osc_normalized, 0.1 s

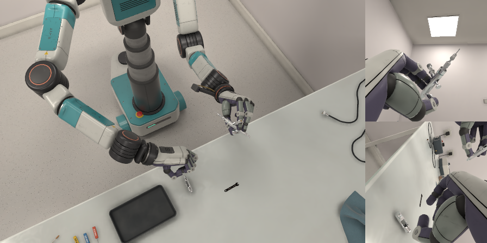R 727 -117 953, 59 16 -79, 2 98 21, 6, tips 17 30 104, 18 65 105, 6 36 87, -9 31 78, -18 32 70. L 710 51 1080, 89 -44 -12, -34 -46 -82, 21, tips 15 -29 122, 23 -65 122, 7 -66 123, -8 -29 64, -17 -31 56. Camera 1019 -266 1928, -42 20 -89, 45 89 -1

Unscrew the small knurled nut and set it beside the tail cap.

[-0.024, 0.003, 0.063, 0.101, 0.019, -0.033, 0.93, -0.005, -0.014, 0.009, -0.007, 0.020, 0.008, 0.000, 0.006, 0.017, 0.000, 0.004, 0.008, -0.002, -0.001, 0.008, 0.000, 0.000, 0.000, 0.000, 0.000, 0.000, 0.87, 0.000, 0.000, 0.000, 0.000, 0.000, 0.000, 0.000, 0.000, 0.000, 0.000, 0.000, 0.000, 0.000, 0.000, 0.000]
